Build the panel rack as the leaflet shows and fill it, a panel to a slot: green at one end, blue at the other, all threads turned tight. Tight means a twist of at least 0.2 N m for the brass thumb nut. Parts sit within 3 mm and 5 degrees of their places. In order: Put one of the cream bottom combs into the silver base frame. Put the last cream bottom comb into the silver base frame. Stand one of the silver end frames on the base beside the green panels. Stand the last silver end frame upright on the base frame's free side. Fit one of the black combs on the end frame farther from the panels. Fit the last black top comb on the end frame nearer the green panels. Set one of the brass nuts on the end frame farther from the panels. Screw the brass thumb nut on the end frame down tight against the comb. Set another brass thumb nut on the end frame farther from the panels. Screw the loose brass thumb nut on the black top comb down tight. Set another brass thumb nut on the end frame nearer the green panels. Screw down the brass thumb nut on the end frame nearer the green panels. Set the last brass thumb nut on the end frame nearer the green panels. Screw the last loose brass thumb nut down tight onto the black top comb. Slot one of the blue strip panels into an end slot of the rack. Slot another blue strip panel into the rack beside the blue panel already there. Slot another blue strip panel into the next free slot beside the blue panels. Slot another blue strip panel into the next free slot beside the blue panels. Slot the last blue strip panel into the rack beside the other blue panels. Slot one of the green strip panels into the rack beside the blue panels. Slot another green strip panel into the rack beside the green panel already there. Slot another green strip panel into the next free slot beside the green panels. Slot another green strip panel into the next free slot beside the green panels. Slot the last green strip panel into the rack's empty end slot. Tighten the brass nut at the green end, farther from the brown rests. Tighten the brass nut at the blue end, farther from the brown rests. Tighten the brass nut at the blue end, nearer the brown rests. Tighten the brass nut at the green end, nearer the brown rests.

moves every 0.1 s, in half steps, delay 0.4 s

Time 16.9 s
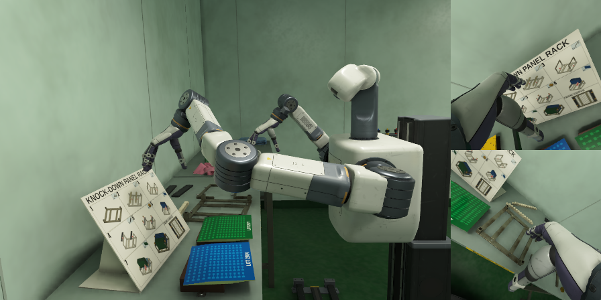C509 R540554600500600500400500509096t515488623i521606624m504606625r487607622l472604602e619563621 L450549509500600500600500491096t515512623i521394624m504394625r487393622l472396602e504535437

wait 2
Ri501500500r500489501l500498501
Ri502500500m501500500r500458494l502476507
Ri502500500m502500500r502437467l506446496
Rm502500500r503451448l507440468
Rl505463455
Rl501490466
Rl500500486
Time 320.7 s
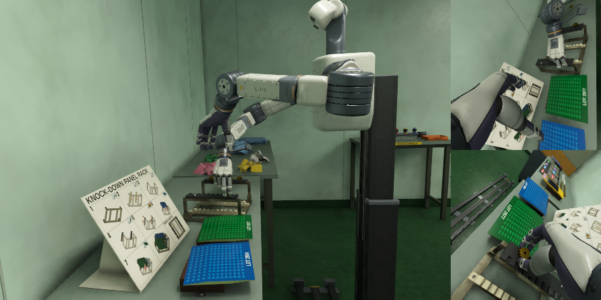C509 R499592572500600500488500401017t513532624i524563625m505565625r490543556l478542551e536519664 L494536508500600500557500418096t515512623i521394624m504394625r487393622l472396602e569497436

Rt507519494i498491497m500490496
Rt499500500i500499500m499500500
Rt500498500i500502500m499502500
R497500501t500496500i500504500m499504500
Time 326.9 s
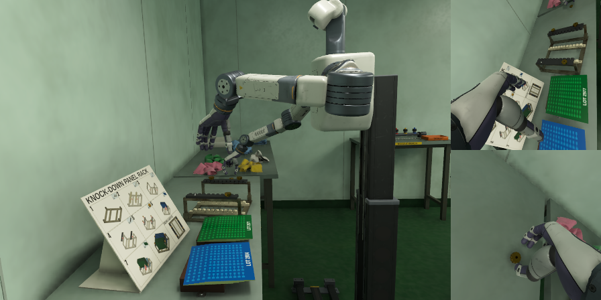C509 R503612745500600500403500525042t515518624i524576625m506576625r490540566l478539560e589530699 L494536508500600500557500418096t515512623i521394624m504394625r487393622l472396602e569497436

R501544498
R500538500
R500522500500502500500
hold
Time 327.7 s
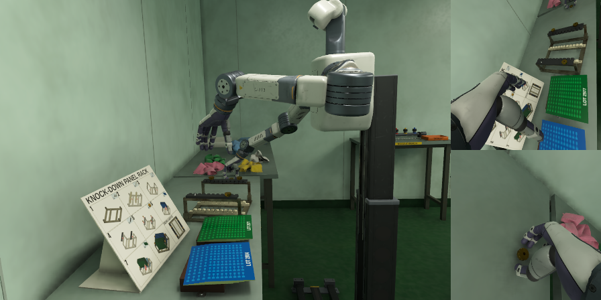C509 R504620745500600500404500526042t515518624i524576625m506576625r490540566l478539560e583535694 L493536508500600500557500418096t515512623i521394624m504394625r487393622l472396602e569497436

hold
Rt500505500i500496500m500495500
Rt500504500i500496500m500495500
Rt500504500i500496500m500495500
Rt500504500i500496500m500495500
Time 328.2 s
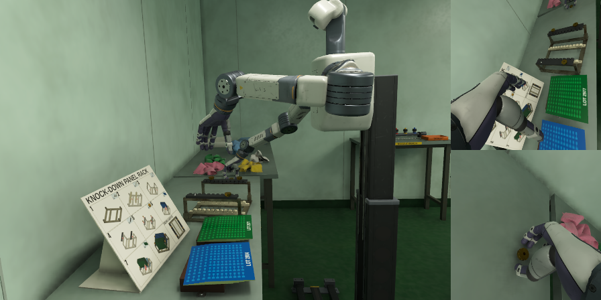C509 R504620745500600500404500526040t515519624i524575625m506574625r490540566l478539560e583535694 L494536508500600500557500418096t515512623i521394624m504394625r487393622l472396602e569497436

Rt500504500i500496500m500495500
Rt500504500i500496500m500495500
Rt500499500i500496500m499500500
Ri500495500m500501499
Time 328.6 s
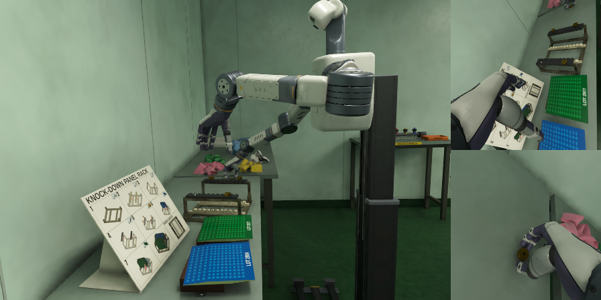C509 R504620745500600500404500526028t515525624i524569625m507567625r490540566l478539560e583535694 L494536508500600500557500418096t515512623i521394624m504394625r487393622l472396602e569497436

Ri500497500
Rt501510498i499498499m500495499r500500499l501500499
Rt501516496i499497498m500493498r500500497l501500497
Rt501512497i499498499m500495499
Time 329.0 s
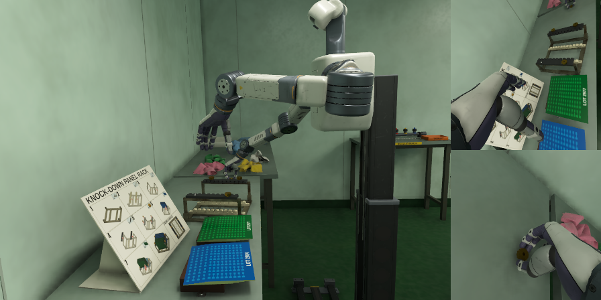C509 R504620745500600500404500526022t515527625i524564625m506564626r490540566l478539560e583535694 L494536508500600500557500418096t515512623i521394624m504394625r487393622l472396602e569497436

R498486496500498500500t500511497i499495499m500494498r500500497l501500497
R496462488500494500500t500513497m500493498r500500497
R490446464500486500500i499493498m499492497r500500497l501501498
R485444429500476500500r500500497l500500498e551464535
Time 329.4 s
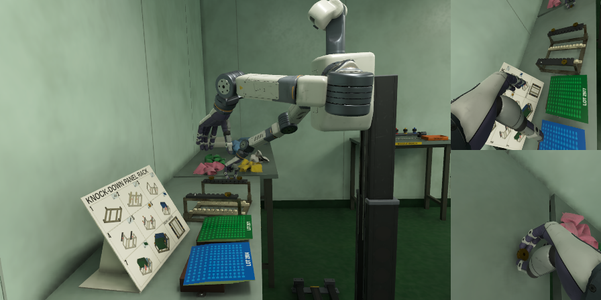C509 R504620745500600500404500526020t516528624i524563625m506563625r490540565l479539558e583535694 L494536508500600500557500418096t515512623i521394624m504394625r487393622l472396602e569497436

R478450400500466500500r500500497l500500498e541466528
R474456385500460500500t501515496m500492497l500500498e525474520
R471462379497458501500t501517495i499493498m500491497r500501498l500501498e512484511
R470462378497456501500t501519494i499492497m500490496
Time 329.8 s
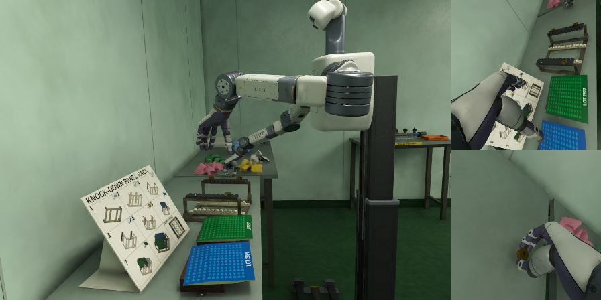C509 R503614742500600500402500522019t515529624i524563625m506564625r490540561l479539555e589532698 L493536508500600500557500418096t515512623i521394624m504394625r487393622l472396602e569497436

R469462379498456499500r500501499l500501499
R468460377500456500500t501519494r500501499l500501499
R470460378500458500500t500516495i498493498m500491496
R470460378497458501500t500513497i499495499m500492497r499501499l500501499
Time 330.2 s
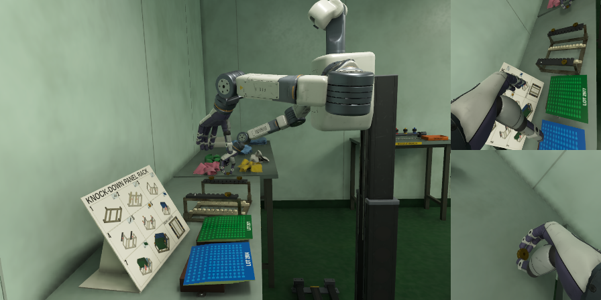C509 R498605720500600500400500496019t515529624i524563625m506563625r490540558l479540553e595526702 L494536508500600500557500418096t515512623i521394624m504394625r487393622l472396602e569496436

R471462376498456499500r499501499
R470462378498456499500t500513496
R470462378500456500500t500514496r500502499
R470462378499458502500
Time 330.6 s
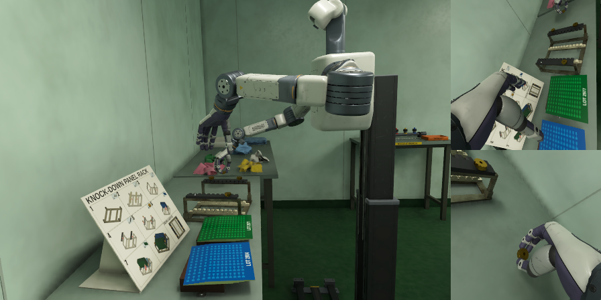C509 R492597696500600501406500467018t515529624i524562625m506563625r490541557l478541551e592526702 L494536508500600500557500418096t515512623i521394624m504394625r487393622l472396602e569496436

R471464379500458500500
R469468375498456499500e428512460
R468476377498456499500
R468486374500458500500
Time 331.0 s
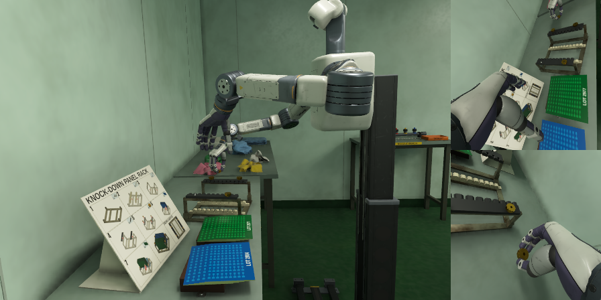C509 R486590671500600500420500440019t515529624i524563625m506563625r490542556l478542551e584529698 L494536508500600500557500418096t515512623i521394624m504394625r487393622l472396602e569496436

R470492373500458500500
R470496373500458500500
R469496375497458501500
R469498372497458501500
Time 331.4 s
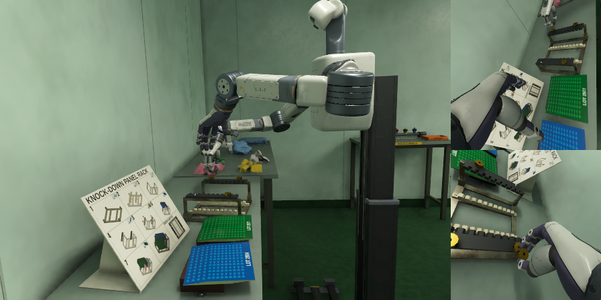C509 R480583646500600500442500419019t515529624i524563625m506563625r490543556l478542551e570532690 L494536508500600500557500418096t515512623i521394624m504394625r487393622l472396602e569497436

R469498372500456500500i499494498m500491496
R469498372500456500500
R469500375500458500500
R471504379499460502500t500517495i498493498
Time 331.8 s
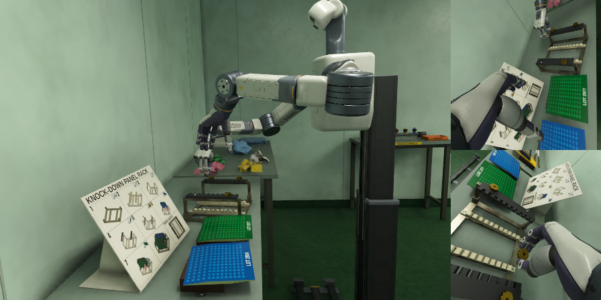C509 R474582621501600500468500405019t515529624i524563625m506563625r490543556l478542551e554534675 L494536508500600500557500418096t515512623i521394624m504394625r487393622l472396602e569497436

R476514401501468503500t500519494m499490495
R484526431502478501500i498492498m499489495
R492528466500488500500
R496518488i499492497
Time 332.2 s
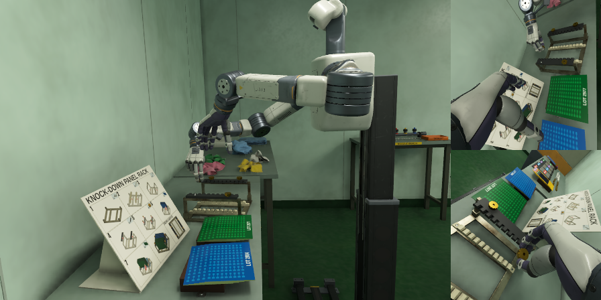C509 R468582595501600500498500400019t515529624i524562625m506563625r490543556l478542551e538531652 L494536508500600500557500418096t515512623i521394624m504394625r487393622l472396602e569497436

Rt500516495i499493498m500491496
Rt500513496i500495498m500492496
Rm500492497
hold
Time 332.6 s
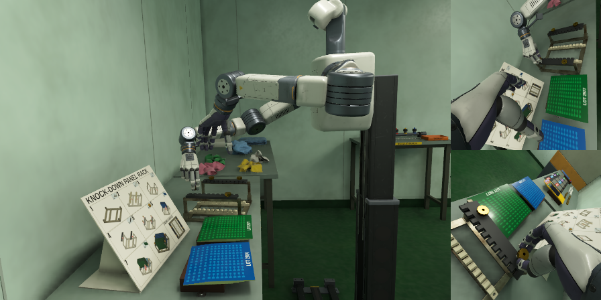C509 R465586579501600500515500401018t515529624i523562625m505563625r490543556l478542551e531526632 L494536507500600500557500418096t515512623i521394624m504394625r487393622l472396602e569497436

R502506501502500501500
R502514504
R502518504503500499500
R502516501
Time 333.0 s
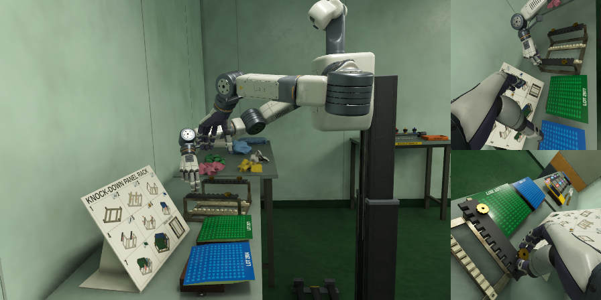C509 R464587579500600500515500401019t515528624i524562625m506563625r490543556l478542551e531526631 L494536508500600500557500418096t515512623i521394624m504394625r487393622l472396602e569497436

hold
R500508500t500516496m500491497
Rt500518495i498494498m500490496
Rt501520494i498493498
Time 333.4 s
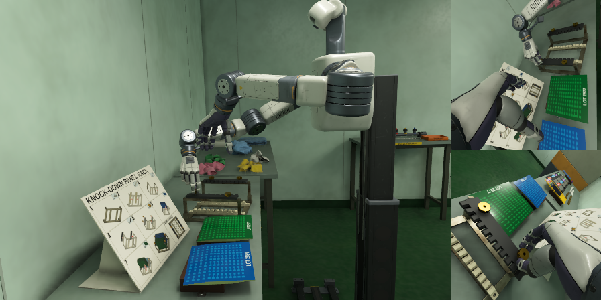C509 R465589580500600501515501401019t515529624i524562625m506563625r490543556l478542551e531526631 L494536508500600500557500418096t515512623i521394624m504394625r487393622l472396602e569497436

hold
R500504500
R500502500
R498502499
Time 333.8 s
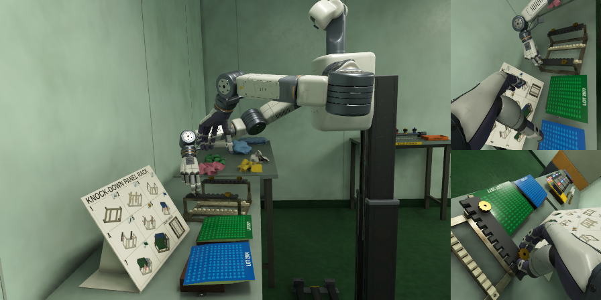C509 R465590580500600501515501401018t515529624i524562625m506562625r490543556l478542551e531526630 L494536508500600500557500418096t515512623i521394624m504394625r487393622l472396602e569497436

R498506499
R500508500502500501500
R500508500
hold
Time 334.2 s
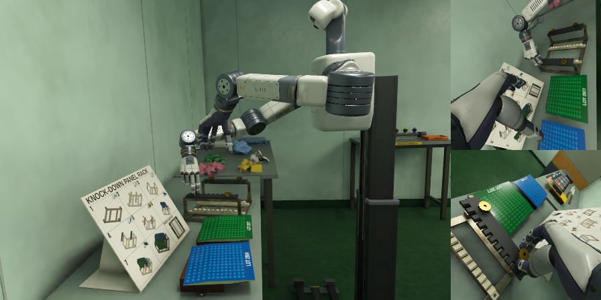C509 R465589580500600501515501401018t515529624i523562625m506562624r490543556l478542551e531526630 L494536508500600500557500418096t515512623i521394624m504394625r487393622l472396602e569497436

hold
R500504500
R498502499
R498504499500500500500
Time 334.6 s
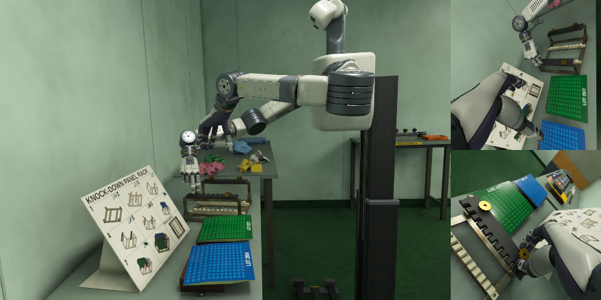C509 R465590579499600501515502401018t515529624i523562625m506562624r490543556l478542551e531526630 L494536508500600500557500418096t515512623i521394624m504394625r487393622l472396602e569497436

R498508499
hold
R500508500
hold
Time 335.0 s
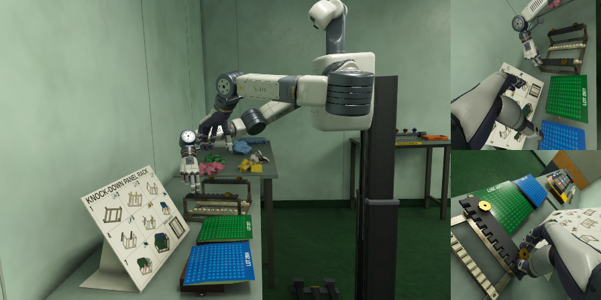C509 R465589579500600502515502401018t515529624i523562625m506562624r490543556l478542551e531526630 L494536508500600500557500418096t515512623i521394624m504394625r487393622l472396602e569497436

R500508500500500500500
hold
Rt500519494m500490496
R500506500
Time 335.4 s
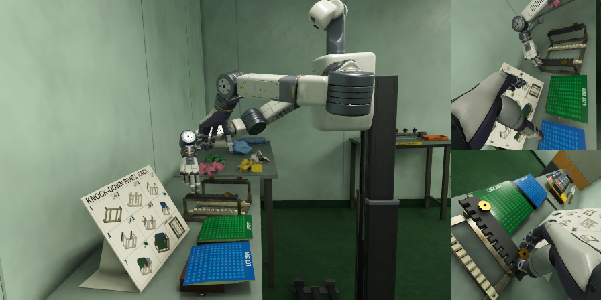C509 R465590579499600501515501401018t515529624i523562625m506562624r490543556l478542551e531526630 L494536508500600500557500418096t515512623i521394624m504394625r487393622l472396602e569497436

R501502498
hold
R501506498498500499500
R501506498t499513497i500496499m500492497
hold
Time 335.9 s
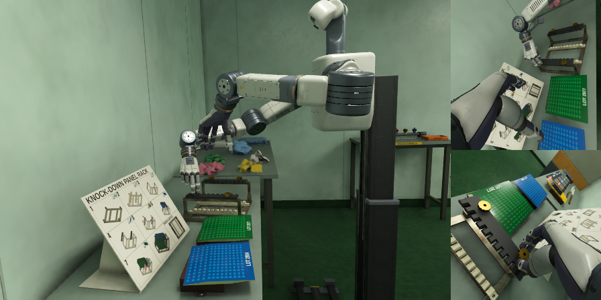C509 R465590579499600501515501401018t515529624i523562625m506562624r490543556l478542551e531526630 L494536508500600500557500418096t515512623i521394624m504394625r487393622l472396602e569497436

Rt500514496i499495499m500491496
Ri499496499m500492496
Rt500516496i499495499m500491496
R501500498500504500500t500514496i499496499m500492497
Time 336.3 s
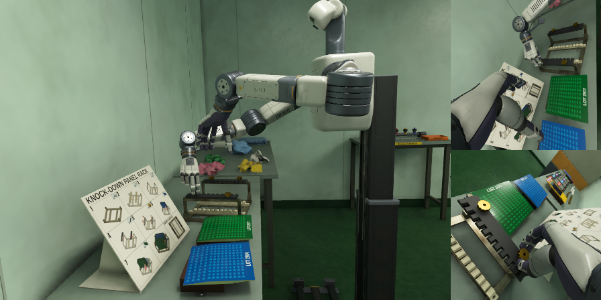C509 R465591579500600501515501401019t514528624i523562625m506563625r490543556l478542551e531527630 L493536508500600500557500418096t515512623i521394624m504394625r487393622l472396602e569497436

R501500498500526500500e513520538
R501500498498550499500
R502500501498572499500t501514496
R500502500500584500500m500491496
R501502498500590500500t503516496m500490496
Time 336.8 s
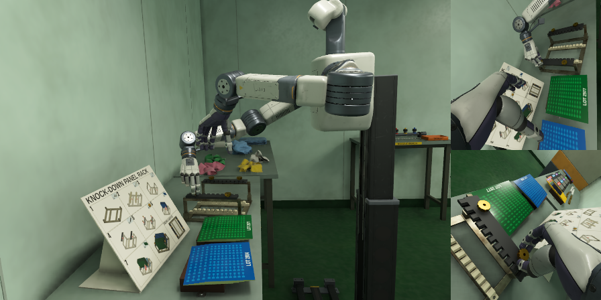C509 R465591579500600501514501401019t514528624i523562625m506563625r490543556l478542551e532527630 L493536508500600500557500418096t515512623i521394624m504394625r487393622l472396602e569497436

R499500497499588502500t503518495i499494498m499489495
R499500497499588502500t504520494i499493498m499488495
R499502497500590500500
R499502497500596500500
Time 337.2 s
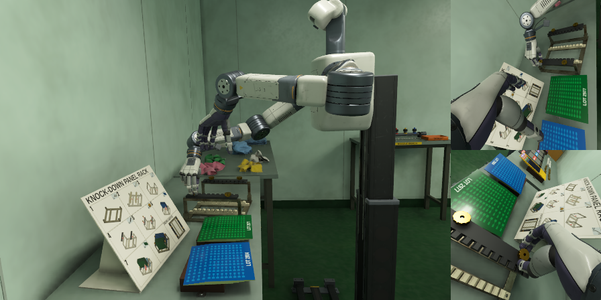C509 R465591579500600501471501404019t513528624i523562625m506563625r490543556l478542551e538535643 L494536508500600500557500418096t515512623i521394624m504394625r487393622l472396602e569496436

R498500499500606500500
R498500499500612500500
R498502499500614500500
R498502499501616498500e491502399
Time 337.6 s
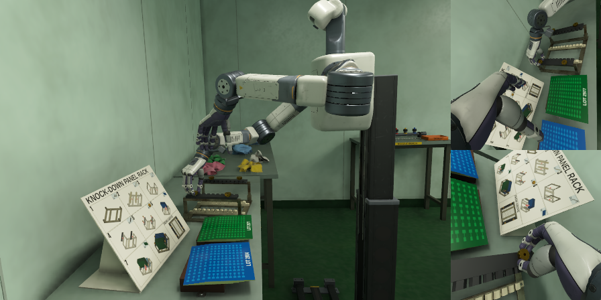C509 R464591578500600500422500438018t513529624i523562625m506563625r490543556l478542551e545541648 L494536508500600500557500418096t515512623i521394624m504394625r487393622l472396602e569496436

R498502499501616498500e465468409
R500502500504616498500e445436414
R500502500504610498500e443420417
R500500500503572499500
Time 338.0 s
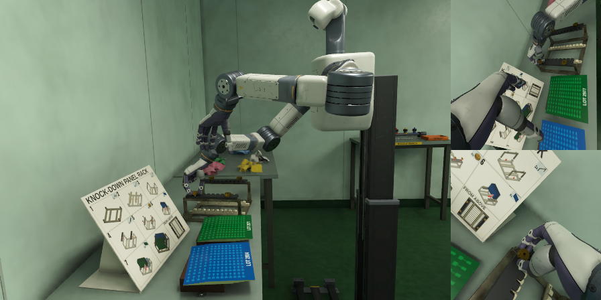C509 R464591578500600499400500507018t514529624i523562625m506563625r490543556l478542551e548548636 L494536508500600500557500418096t515512623i521394624m504394625r487393622l472396602e569496436

R502500501503532499500
R502500501501508498500
hold
Rt502516496i499494498m500490496
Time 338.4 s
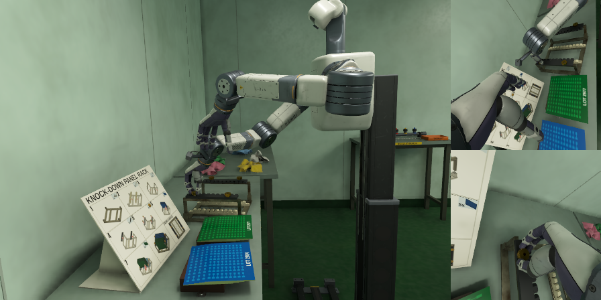C509 R464591578500600499434501575018t514529624i523562625m506563625r490543556l478542551e540538619 L494536508500600500557500418096t515512623i521394624m504394625r487393622l472396602e569496436

R500500500501498498500t501508498i500497499m500495498
R502500501501492498500t499500500i499500500m499500500e495496518
R501500503500466500500t500498500i500502500m500502500e488494557
R501500503498428499500t500496500i500504500m500504500e488492603
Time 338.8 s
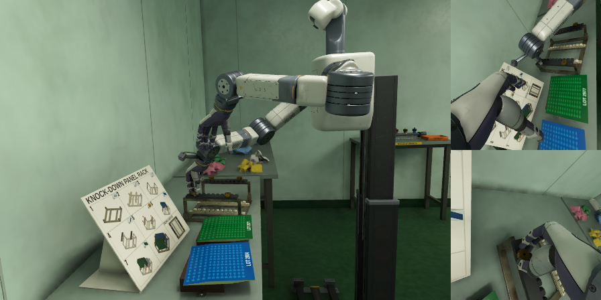C509 R464591578499600500446500584018t515529624i523562625m506562625r490543556l478542551e538536615 L494536508500600500557500418096t515512623i521394624m504394625r487393622l472396602e569496436

R501500503498398499500t500494500i500508500m501507500r500499502l500499501
R503498502498386499500r500496504l501497503e503492623
R503498499498384499500t500498500i500504500r500499505l500499504
R501498498500384500500t500501500r500499503l500499503
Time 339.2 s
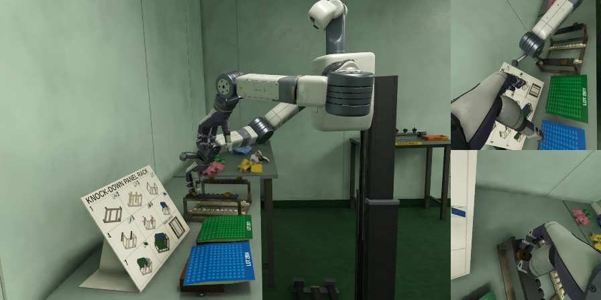C509 R464590578500600500438499579022t515527625i523564625m505564625r490543556l478542551e537535619 L494536507500600501557500418096t515512623i521394624m504394625r487393622l472396602e569497436

R498498499500388500500r500501504l501499506
R498498499498394499500r500500504
R497498501497404501500
R497498501497412501500r500500502
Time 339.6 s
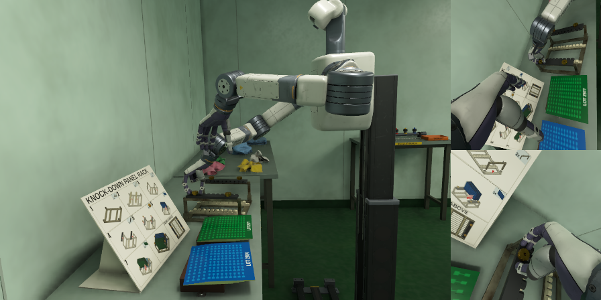C509 R464591579501600500401501516034t515522625i523571625m506571625r490541559l478540553e537533643 L494536508500600500557500418096t515512623i521394624m504394625r487393622l472396602e569496436

R496496499497420501500
R496496499497424501500r500499501
R498500499497424501500r500499501
R498500499497422501500
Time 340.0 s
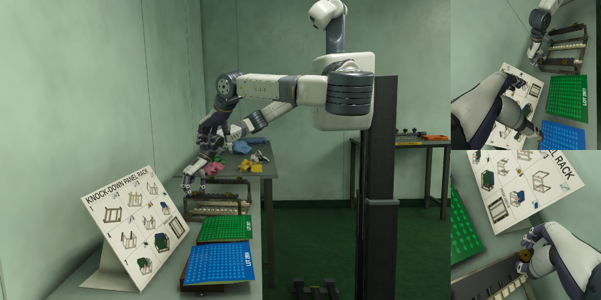C509 R465591579501600501416502446033t515523625i524571625m506571625r490541564l479539559e537527654 L494536508500600500557500418096t515512623i521394624m504394625r487393622l472396602e569496436

R498502499500420500500
R498500499500420500500
R501500498499426502500
R501500498499452502500
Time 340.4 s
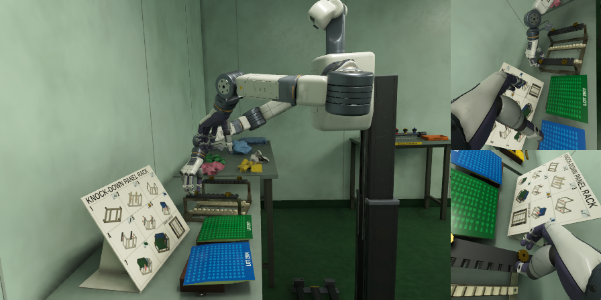C509 R464590579501600501455501411033t515523625i524571625m506571625r490540566l479539559e534524651 L494536508500600500557500418096t515512623i521394624m504394625r487393622l472396602e569496436

hold
hold
R501500503500500500500
hold
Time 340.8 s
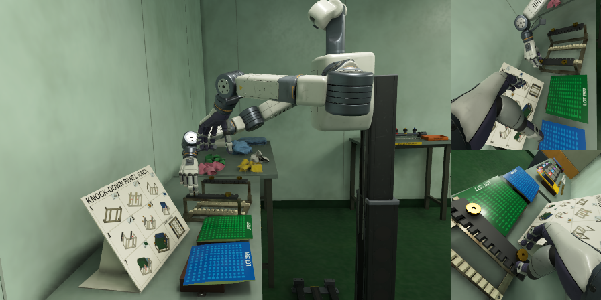C509 R464591579500600500507500400033t515523625i524571625m506571625r490540566l479539559e530522635 L494536508500600500557500418096t515512623i521394624m504394625r487393622l472396602e569496436

Rt500502500i500499500
R500500500t500506500i500495500m500496500
R501498506
R500498507t501500500i500495500m500496501
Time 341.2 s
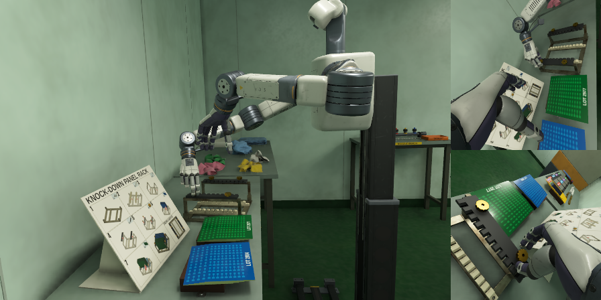C509 R464591579500600500515500401033t515523625i524571625m506571625r490540566l479539559e529521631 L494536508500600500557500418096t515512623i521394624m504394625r487393622l472396602e569496436

Rt500498500i500496500m500496501
R499500502500518500500t500502500i500499500m500500499
R499500502500544500500t501518495i499493498m500494497r500500499l500501499
R501502503500568500500t503534487i498486495m499487494r500500497l500500498e523518593
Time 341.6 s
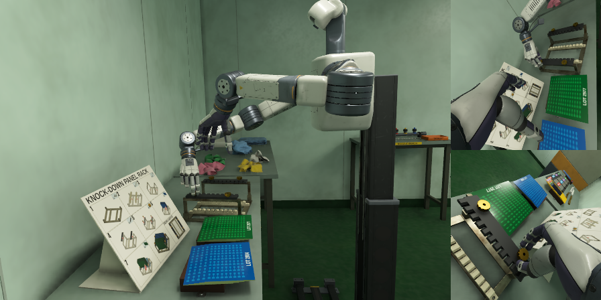C509 R464591579500600500515500401025t515527625i524567625m506568625r490540566l479539559e529521632 L494536508500600501557500418096t515512623i521394624m504394625r487393622l472396602e569496436

R502500501500580500500t505536484i497481493m499484493l501500497
R502500501500584500500t504526490i498485494m500489495r500500497l501500497
R500500500500580500500t504523491i498485495m500490496r500500497
R498500499498576499500i498486495r500500497l500500498
